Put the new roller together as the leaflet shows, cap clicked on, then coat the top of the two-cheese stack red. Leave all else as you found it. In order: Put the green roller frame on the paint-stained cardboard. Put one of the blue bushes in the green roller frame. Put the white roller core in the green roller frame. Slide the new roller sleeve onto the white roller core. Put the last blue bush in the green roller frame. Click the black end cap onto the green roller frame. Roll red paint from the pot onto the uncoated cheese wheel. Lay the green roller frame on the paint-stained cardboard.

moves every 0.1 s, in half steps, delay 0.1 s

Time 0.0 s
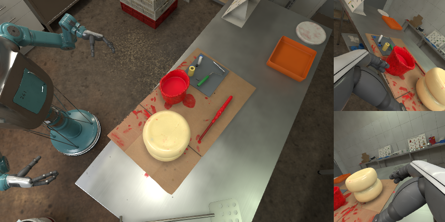C569 R374718269557543570581486443096t515488623i521606624m504606625e288759270 L420711418540538417419473448096t515512623i521394624m504394625e344747465

hold
B500501499
B501505497
B503509494
B505514490
B506519486
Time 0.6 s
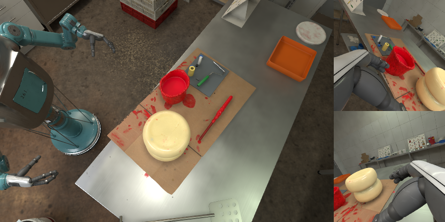C569 R374718270558543570580486442096t515488623i521606624m504606625e287759274 L421711419539538416418473449096t515512623i521394624m504394625e347747468

B508523483
B509527481
B511532478
B512536474
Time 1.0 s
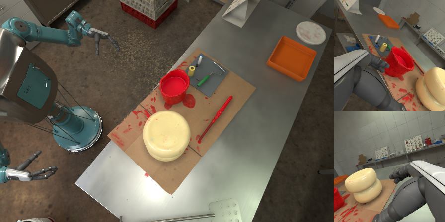C569 R372718276561543566577486438096t515488623i521606624m504606625e286759285 L427711422535538414416473454096t515512623i521394624m504394625e357747476

B513539471
B515543469
B516547467
B517550464
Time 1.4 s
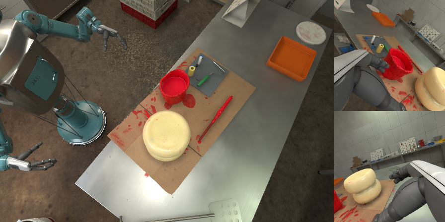C569 R370718288568543560570486430096t515488623i521606624m504606625e285759304 L440711427526538411411473463096t515512623i521394624m504394625e374747487

B519553462
B520556460
B521558458
B522561456
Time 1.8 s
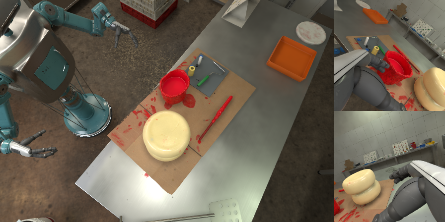C569 R370718300574543552562486423096t515488623i521606624m504606625e288759329 L454711431516538409408473472096t515512623i521394624m504394625e398747499

B523563454
B523565453
B524566452
B525567451
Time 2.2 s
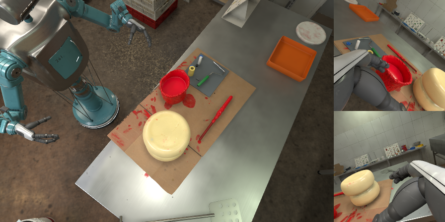C569 R371718317580543541551486415096t515488623i521606624m504606625e294759357 L473711435503538408405473486096t515512623i521394624m504394625e428747510

B525568450
B525570450
B525570450
B525570450
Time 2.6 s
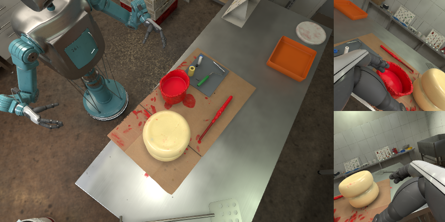C569 R375718334586543528537486408096t515488623i521606624m504606625e305759386 L494711435489538408404473500096t515512623i521394624m504394625e461747517

B525569450
B526569450
B525568450
B524567451
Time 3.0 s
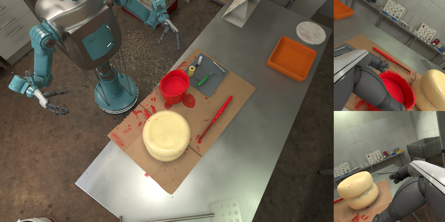C569 R382718351589543515523486404096t515488623i521606624m504606625e320759413 L515711432475538411405473515096t515512623i521394624m504394625e494747518

B524566452
B523565454
B522563455
B522560456
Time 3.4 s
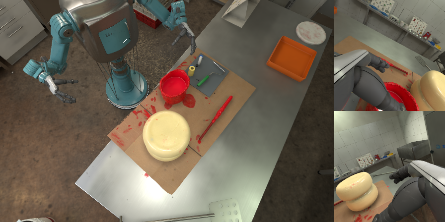C569 R391718366590543502509486401096t515488623i521606624m504606625e338759435 L534711427462538416408473529096t515512623i521394624m504394625e525747515

B521557458
B519555461
B518552463
B517549465
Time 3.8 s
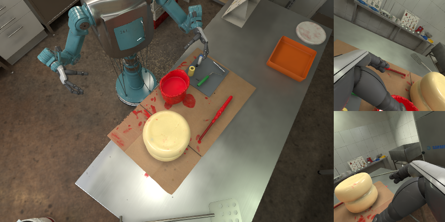C569 R400718377590543490496486401096t515488623i521606624m504606625e356759452 L550711420452538421413473540096t515512623i521394624m504394625e551747508

B516545467
B514542470
B513538472
B512534475
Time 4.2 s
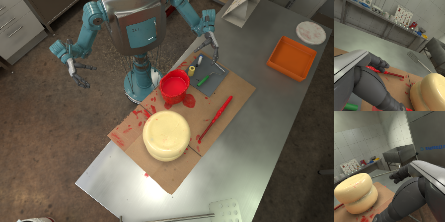C569 R408718385588543482486486402096t515488623i521606624m504606625e371759464 L561711413444538426417473549096t515512623i521394624m504394625e571747501

B510530479
B508526482
B507522484
B506517488
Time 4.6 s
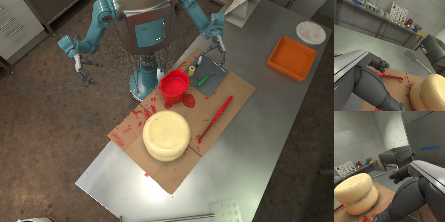C569 R413718390587543476480486403096t515488623i521606624m504606625e381759470 L568711408440538430420473554096t515512623i521394624m504394625e582747496

B504512491
B502508494
hold
hold
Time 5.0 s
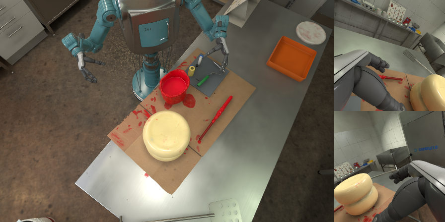C569 R415718392586543474478486403096t515488623i521606624m504606625e384759473 L571711406438538431422473556096t515512623i521394624m504394625e586747494

hold
hold
hold
hold
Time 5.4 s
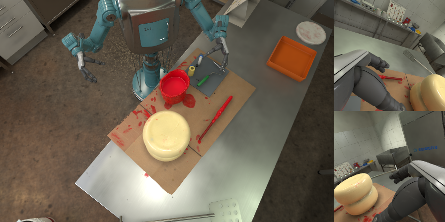C569 R415718392587543474478486403096t515488623i521606624m504606625e384759472 L570711406438538431421473556096t515512623i521394624m504394625e586747494

Ri499500500m500495500
Ri497500500m500471496
Ri495500500m501447477
Rm502448460
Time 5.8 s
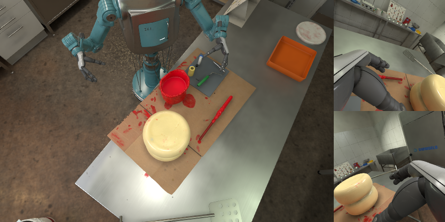C569 R415718392587543474478486403093t515488623i519606624m504586623e384759472 L570711406438538431421473556096t515512623i521394624m504394625e586747494

Ri497500500m502470456
Rm501490472
Rm500499489
Rm500500497
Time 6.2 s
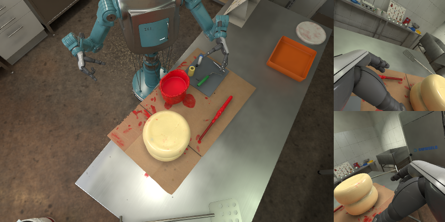C569 R415718392586543474478486403071t515488623i515605624m506544576e384759472 L570711406438538431421473556096t515512623i521394624m504394625e586747494

hold
L500500497
L502496493498500497500
L503492485492500493500
L504488476490500490500e504494495
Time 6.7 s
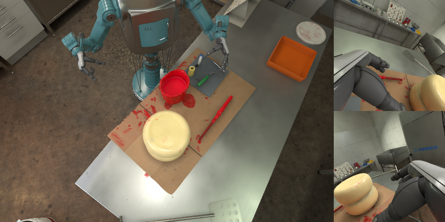C569 R415718392587543474478486403072t515488623i515605624m506544575e384759472 L571710405439538431421475556096t515512623i521394624m504394625e586747493

L505486468486500485500e505490494
L508482461484500479500e507488492
L507478454480500475500e507488489
L506474449477500470500e507486487
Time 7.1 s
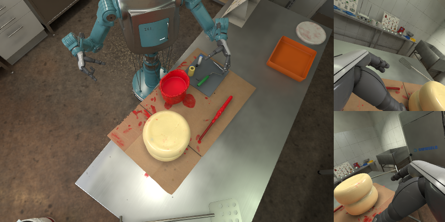C569 R415718392586543474478486403072t515488623i515605624m506544575e384759473 L572707398443538427419490558096t515512623i521394624m504394625e587744492

L505472445475500464500e507486487
L506470442471500457500e506484485
L502470440469502451500e508482484
L496470442469502443500e509480485
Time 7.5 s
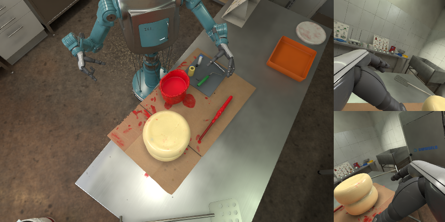C569 R415718392586543474478486403072t515488623i515605624m506544575e384759472 L574701386453538420422524557096t515512623i521394624m504394625e589741488

L489472443468504436500e509476485
L478476446466506427500e509476485
L469482451467508422500e511476484
L461492457466510415500e511474484
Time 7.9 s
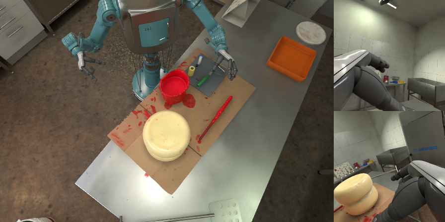C569 R415718392586543474478486403072t515488623i515605624m506544575e384759473 L571696374469538413447570549096t515512623i521394624m504394625e591735485

L452504461468514411500e512472486
L441520470469520408500e510470487
L433536479471526404500
L427552491473534404500
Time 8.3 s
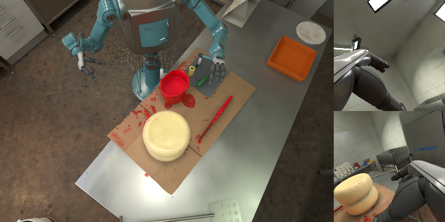C569 R415718392586543474478486403072t515488623i515605624m506544575e384759472 L560697366483532407509595531096t515512623i521394624m504394625e593729482

L425564505477540409500
L428574518482548415500
L435582533489554420500e511456484
L447584549496560427500
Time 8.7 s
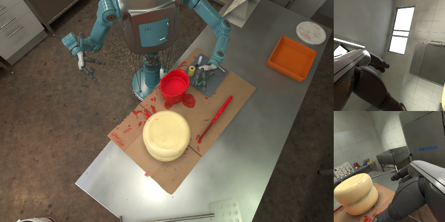C569 R415718392587543474478486403072t515488623i515605624m506544575e384759473 L545711368475530408571570503096t515512623i521394624m504394625e596721479

L460584562505562435500
L480578572514560441500
L499572580521556443500
L520564584528552448500
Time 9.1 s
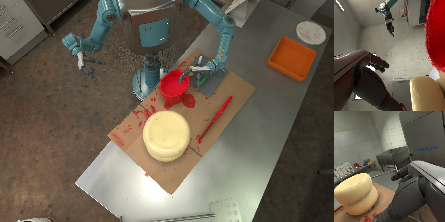C569 R415718392587543474478486403072t515488623i515605624m506544575e384759472 L537730382457550425590532469096t515512623i521394624m504394625e598711476

L538554585532548450500
L552542583536542452500e501444489
L566530581537534453500e502444493
L573520577537528456500e501450494
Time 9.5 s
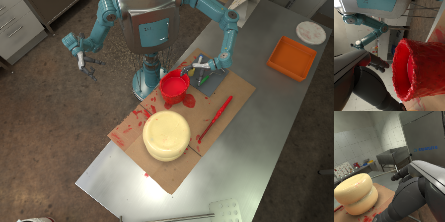C569 R415718392587543474478486403072t515488623i515605624m506544575e384759472 L547742400460579453583509445096t515512623i521394624m504394625e599700475

L575508571536524459500e497456492
L575498563535520463500e496462495
L570490557531514465500e499468498
L563486552529510469500e499472498
